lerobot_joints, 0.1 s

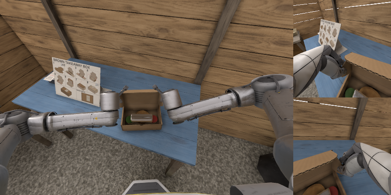R joints 62 48 -94 123 19 -88 159, 593 -125 190, 30 33 -90, 67 -74 -5, 0, tips 17 41 134, 25 59 137, 6 53 134, -11 51 132. L joints 45 45 -75 122 13 -94 142, 595 139 190, 30 -32 -90, -67 -74 4, 0, tips 17 -42 134, 25 -61 137, 6 -54 134, -12 -51 132. Torso joints 869. Base. Camera 131 -3 763, 64 -3 -76, -5 -100 0
{"right_j1.pos": 61.7, "right_j2.pos": 47.9, "right_j3.pos": -94.5, "right_j4.pos": 123.2, "right_j5.pos": 19.3, "right_j6.pos": -88.4, "right_j7.pos": 159.0, "right_grip.pos": 0, "right_thumb_x.pos": 17.0, "right_thumb_y.pos": 41.2, "right_thumb_z.pos": 133.8, "right_index_x.pos": 25.4, "right_index_y.pos": 59.1, "right_index_z.pos": 136.5, "right_middle_x.pos": 6.3, "right_middle_y.pos": 53.4, "right_middle_z.pos": 134.4, "right_ring_x.pos": -11.0, "right_ring_y.pos": 51.4, "right_ring_z.pos": 131.6, "left_j1.pos": 44.9, "left_j2.pos": 45.1, "left_j3.pos": -74.6, "left_j4.pos": 121.7, "left_j5.pos": 12.6, "left_j6.pos": -93.7, "left_j7.pos": 141.6, "left_grip.pos": 0, "left_thumb_x.pos": 17.2, "left_thumb_y.pos": -42.3, "left_thumb_z.pos": 133.7, "left_index_x.pos": 24.8, "left_index_y.pos": -60.9, "left_index_z.pos": 136.8, "left_middle_x.pos": 6.1, "left_middle_y.pos": -54.3, "left_middle_z.pos": 134.4, "left_ring_x.pos": -11.7, "left_ring_y.pos": -51.1, "left_ring_z.pos": 131.8, "t1.pos": 868.5, "forward.pos": 0.0, "left.pos": 0.0, "turn_left.pos": 0.0}

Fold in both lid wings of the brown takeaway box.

{"right_j1.pos": 56.1, "right_j2.pos": 45.3, "right_j3.pos": -89.6, "right_j4.pos": 122.7, "right_j5.pos": 15.6, "right_j6.pos": -91.4, "right_j7.pos": 160.9, "right_grip.pos": 0, "right_thumb_x.pos": 19.0, "right_thumb_y.pos": 65.2, "right_thumb_z.pos": 123.8, "right_index_x.pos": 21.7, "right_index_y.pos": 40.8, "right_index_z.pos": 128.9, "right_middle_x.pos": 6.3, "right_middle_y.pos": 48.4, "right_middle_z.pos": 131.4, "right_ring_x.pos": -11.0, "right_ring_y.pos": 51.3, "right_ring_z.pos": 131.6, "left_j1.pos": 42.8, "left_j2.pos": 42.7, "left_j3.pos": -74.2, "left_j4.pos": 121.4, "left_j5.pos": 9.4, "left_j6.pos": -94.6, "left_j7.pos": 146.6, "left_grip.pos": 0, "left_thumb_x.pos": 19.2, "left_thumb_y.pos": -66.3, "left_thumb_z.pos": 123.7, "left_index_x.pos": 21.5, "left_index_y.pos": -41.7, "left_index_z.pos": 129.4, "left_middle_x.pos": 6.1, "left_middle_y.pos": -48.3, "left_middle_z.pos": 131.4, "left_ring_x.pos": -11.7, "left_ring_y.pos": -51.0, "left_ring_z.pos": 131.8, "t1.pos": 868.1, "forward.pos": 0.0, "left.pos": -0.2, "turn_left.pos": 0.0}
